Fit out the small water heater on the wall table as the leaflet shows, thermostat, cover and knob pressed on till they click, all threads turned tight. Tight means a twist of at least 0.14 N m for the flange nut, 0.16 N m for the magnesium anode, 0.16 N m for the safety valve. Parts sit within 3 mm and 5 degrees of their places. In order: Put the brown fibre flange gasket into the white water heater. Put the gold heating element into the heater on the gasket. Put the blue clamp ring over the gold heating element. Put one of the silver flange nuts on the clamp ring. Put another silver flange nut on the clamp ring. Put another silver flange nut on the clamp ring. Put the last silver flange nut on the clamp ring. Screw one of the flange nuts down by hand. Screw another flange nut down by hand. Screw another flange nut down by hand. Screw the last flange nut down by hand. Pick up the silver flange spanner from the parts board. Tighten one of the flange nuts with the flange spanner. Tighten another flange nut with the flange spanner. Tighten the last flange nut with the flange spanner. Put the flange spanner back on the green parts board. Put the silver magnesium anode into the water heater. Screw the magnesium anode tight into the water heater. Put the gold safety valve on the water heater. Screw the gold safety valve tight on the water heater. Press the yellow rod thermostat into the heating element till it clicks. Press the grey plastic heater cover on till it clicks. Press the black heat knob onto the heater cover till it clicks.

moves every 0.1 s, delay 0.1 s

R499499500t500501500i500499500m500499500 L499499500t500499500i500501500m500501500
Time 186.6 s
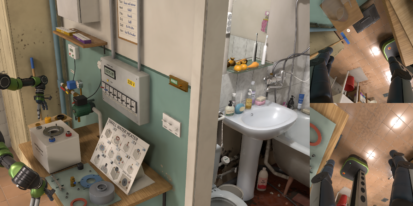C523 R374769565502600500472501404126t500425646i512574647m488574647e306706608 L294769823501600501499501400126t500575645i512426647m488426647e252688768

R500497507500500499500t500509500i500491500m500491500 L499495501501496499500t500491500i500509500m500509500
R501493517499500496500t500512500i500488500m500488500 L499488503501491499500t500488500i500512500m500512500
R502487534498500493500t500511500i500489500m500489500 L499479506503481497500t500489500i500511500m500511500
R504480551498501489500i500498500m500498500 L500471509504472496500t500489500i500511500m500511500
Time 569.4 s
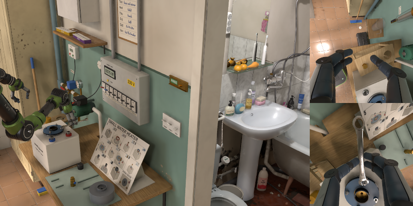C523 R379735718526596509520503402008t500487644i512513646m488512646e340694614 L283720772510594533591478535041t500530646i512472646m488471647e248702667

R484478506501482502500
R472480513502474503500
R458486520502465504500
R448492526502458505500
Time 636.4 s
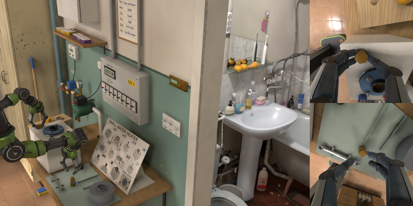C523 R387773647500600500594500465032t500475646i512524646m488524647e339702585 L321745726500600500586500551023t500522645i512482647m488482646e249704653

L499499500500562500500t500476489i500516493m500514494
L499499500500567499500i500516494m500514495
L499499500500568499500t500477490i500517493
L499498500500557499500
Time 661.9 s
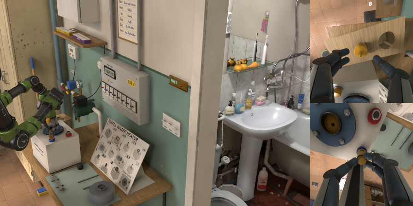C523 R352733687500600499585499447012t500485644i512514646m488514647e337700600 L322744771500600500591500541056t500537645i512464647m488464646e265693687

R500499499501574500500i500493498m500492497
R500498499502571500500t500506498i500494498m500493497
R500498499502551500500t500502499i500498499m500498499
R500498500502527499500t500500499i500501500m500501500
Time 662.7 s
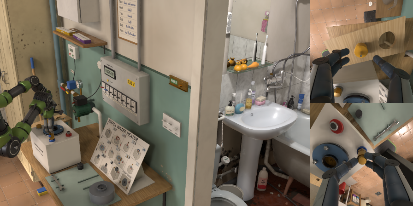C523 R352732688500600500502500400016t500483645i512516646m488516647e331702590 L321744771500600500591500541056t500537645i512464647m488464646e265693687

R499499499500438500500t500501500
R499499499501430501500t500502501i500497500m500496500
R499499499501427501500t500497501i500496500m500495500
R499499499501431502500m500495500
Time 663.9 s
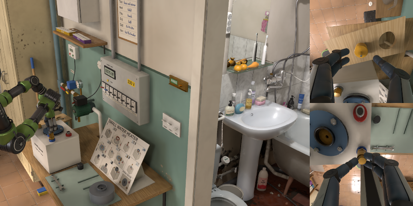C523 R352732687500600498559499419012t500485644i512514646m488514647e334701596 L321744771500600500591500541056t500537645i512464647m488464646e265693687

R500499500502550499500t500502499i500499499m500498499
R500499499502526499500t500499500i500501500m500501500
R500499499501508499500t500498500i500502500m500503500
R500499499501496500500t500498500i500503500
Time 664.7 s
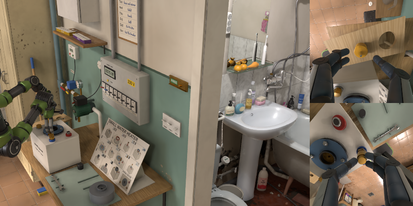C523 R352732687500600499521499402017t500482645i512517646m488516646e332702591 L321744771500600500591500541056t500537645i512464647m488464646e265693687

R499499499501428501500t500503501i500496500
R499499499501431501500m500495500
R499498499501451502500t500499500i500496500m500497500
R499498499500477501500t500503498i500499499m500498499
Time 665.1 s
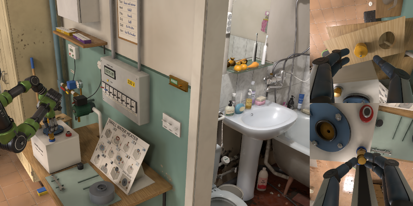C523 R352733687501600500583499444014t500484646i512515646m488514647e336700599 L321744771500600500591500541056t500537645i512464647m488464646e265693687

R500499499500514501500t500508497i500495498m500494498
R500499500500543500500t500513495i500491496m500491496
R500499500500563500500t500510496i500492497
R501499499500571500500
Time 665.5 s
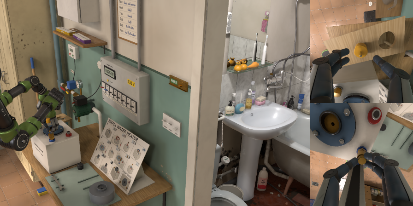C523 R352733687500600500585500447012t500485645i512514646m488514647e337700600 L322744771500600500591500541056t500537645i512464647m488464646e265693687

R501499499501574500500t500510496m500490496
R501499499501571500500t500508497i500494498m500492497
R500499499502550499500t500503499i500498499m500498499
Rt500499500i500501500m500501500
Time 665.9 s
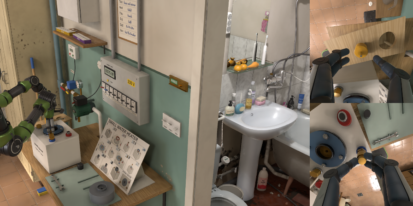C523 R352733688500600498522498403012t500485645i512514646m488513647e332702592 L321744771500600500591500541056t500537645i512464647m488464646e265693687

R500499499501508499500t500498500i500502500m500502500
R500499499500499500500t500497500i500503500m500503500
Rt500498500
Rt500499500
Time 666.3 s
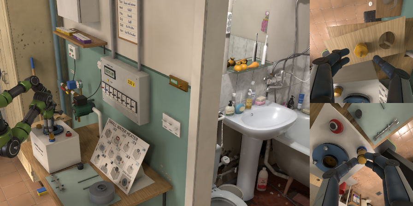C523 R352733688500600500500500400016t500483645i512516646m488515647e331702590 L321744771500600500591500541056t500537645i512464647m488464646e265693687

Rm500503500
Rt500499500i500501500m500502500
hold
Rt500499501
R499499498501488500500
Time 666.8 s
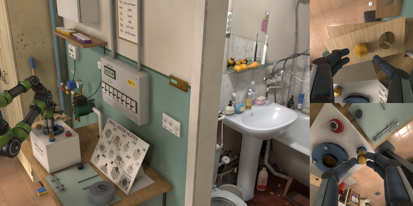C523 R352733688500600499502499400020t500481645i512518646m488518647e331702590 L321744771500600500591500541056t500537645i512464647m488464646e265693687

R499499498501466500500
R499499498501446500500
R499499498501434500500
R499499499501429500500t500506500i500496501m500494500
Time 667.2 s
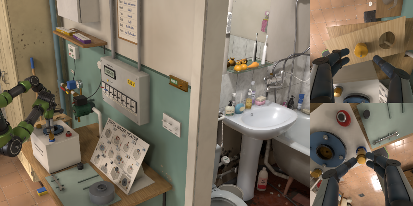C523 R352733687500600499538499408021t500481646i512518646m488519647e332702592 L321744771500600500591500541056t500537645i512464647m488464646e265693687

R499499499501427500500
R499499499501439501500t500506500i500495500m500494500
Rt500502499i500499499m500499499
R500499499500496501500t500506497i500496498m500496498
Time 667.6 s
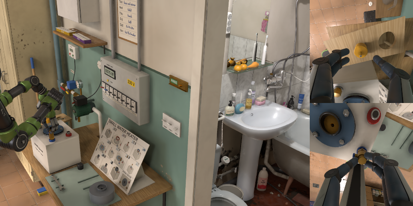C523 R352733687501600501591500458013t500485646i512515647m488514647e337700600 L321744771500600500591500541056t500537645i512464647m488464646e265693687

R501499499500530500500t500510495i500492496m500492496
R501499499500555500500t500513494i500490496m500489495
R501498499500568500500t500510496i500492498m500491497
R501498499501573501500t500509497i500494498m500492497
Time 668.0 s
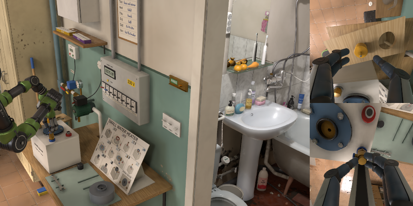C523 R352733687501600500574499433012t500486645i512514646m488514646e336700599 L321744771500600500591500541056t500537645i512464647m488464646e265693687

R501498499501575500500t500510496i500493498m500491497
R501498499502562500500t500505498i500496498m500496498
R500498499502539500500t500501500i500501500m500501500
R500498499502517500500t500499500i500502500m500502500
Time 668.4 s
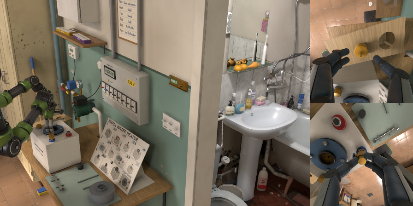C523 R352733688500600499508499400012t500485645i512514646m488514647e332702591 L321744771500600500591500541056t500537645i512464647m488464646e265693687

R500498499501503500500t500497500i500503500m500503500
R499499498500486500500i500503500m500503500
R499500498500464499500
R499500498500445500500t500498500
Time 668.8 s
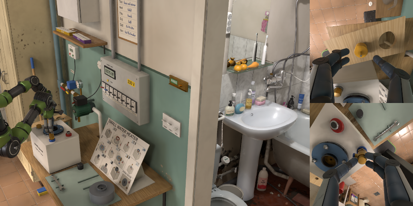C523 R352732687500600500508500400018t500482645i512517646m488517647e331702590 L321744771500600500591500541056t500537645i512464647m488464646e265693687

R499499499501433500500t500499500
R499499499501429501500t500505500i500495500m500495500
R499498499501427501500t500505500
R499498499501440501500t500505500i500495500m500495500
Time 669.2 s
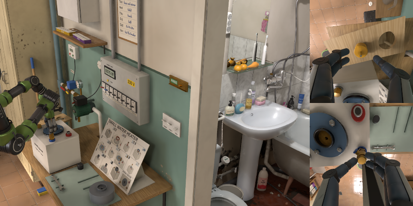C523 R352733687501600500571499429016t500483646i512516647m488516647e334701595 L321744771500600500591500541056t500537645i512464647m488464646e265693687

Rt500502499i500499499m500499499
R500499499500496501500t500507497i500495498m500496498
R500499499500530500500t500511495i500491496m500492496
R501499499500555500500t500510496
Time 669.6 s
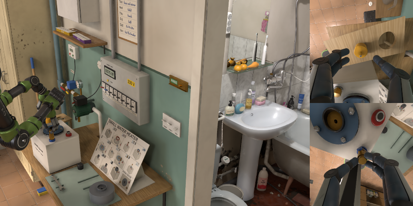C523 R352733687500600500591500459012t500485645i512515646m488515647e338699602 L321744771500600500591500541056t500537645i512464647m488464646e265693687

R501499499500568500500t500508497i500494498m500493498
R501499499501573500500t500509496i500493497m500492497
R501499499501575500500t500510496i500492497m500491497
R501499499502562500500t500505498i500496499m500496499
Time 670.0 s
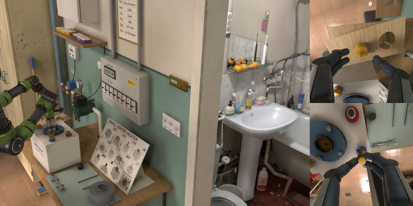C523 R352733688500600499542499409012t500485645i512514646m488514646e334701594 L321744771500600500591500541056t500537645i512464647m488464646e265693687

Rt500501500i500501500m500501500
R500498499502516500500t500499500i500502500m500502500
R500499499501503500500t500497500i500503500m500503500
R499499498500487500500i500503500m500503500
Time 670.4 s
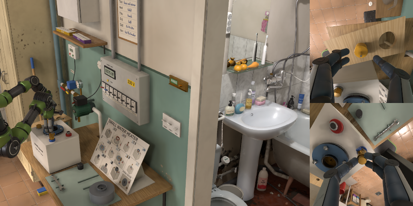C523 R352733688500600500501500400015t500484645i512516646m488515647e331702590 L321744771500600500591500541056t500537645i512464647m488464646e265693687

R499500498500465499500
R499499498500445499500t500499500
R499499499501433500500t500499500
R499499499501428501500t500504500i500495500m500495500
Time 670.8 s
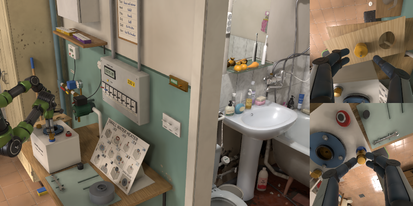C523 R352733687501600499538499407019t500482645i512518646m488518647e332702591 L321744771500600500591500541056t500537645i512464647m488464646e265693687

R499499499501427501500
R499498499501440501500t500504500m500495500
R499498499500463501500t500501500i500499500m500499500
R500498499500496501500t500505498i500496499m500497499
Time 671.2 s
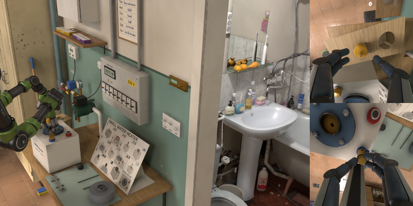C523 R352733687501600501590500457013t500484646i512515647m488514647e337700600 L321744771500600500591500541056t500537645i512464647m488464646e265693687

R500499499500530500500t500509496i500492497m500493497
R501499499500555500500t500510495i500491496m500492496
R501499499500568500500t500508497i500494497m500493497
R501499499501573501500t500509497i500493497m500493497
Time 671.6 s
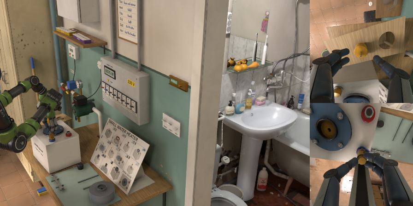C523 R352733687501600500574499433012t500485645i512514646m488514646e336700599 L321744771500600500591500541056t500537645i512464647m488464646e265693687

R501499499501575500500t500510496i500493497m500492497
R501498499502562500500t500505498i500496499m500496499
R500498499t500500499i500500501m500501500
R500498499502516500500t500498500i500502500m500502500
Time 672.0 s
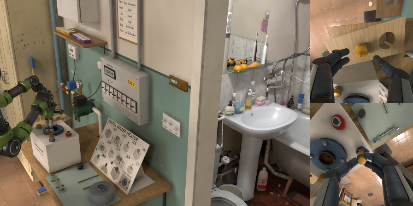C523 R352733688500600499508499400012t500484645i512514646m488514646e332702591 L321744771500600500591500541056t500537645i512464647m488464646e265693687

R500499499501503500500t500497500i500503500m500503500
R500499499500498500500t500498500
hold
Ri500502500m500502500
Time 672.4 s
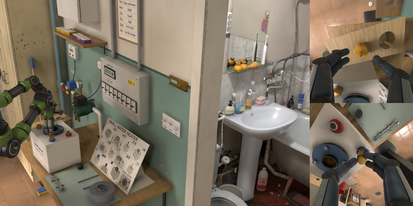C523 R353733688500600500502500400018t500482645i512516647m488516647e331702590 L321744771500600500591500541056t500537645i512464647m488464646e265693687

Rm500502500
Rt500499501
hold
R499499498501497500500
R499500498500478499500
R499500498500456499500
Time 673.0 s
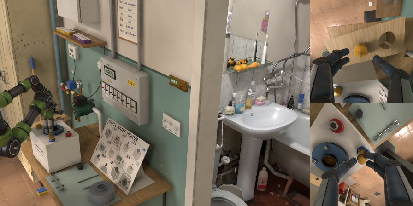C523 R352733688500600500503500400021t500480646i512518647m488518647e331702590 L321744771500600500591500541056t500537645i512464647m488464646e265693687

R499499499500439500500
R499499499501431500500t500505500i500496500m500496500
R499499499501428501500i500495500m500495500
R499499499501430501500t500506500i500495500m500495500
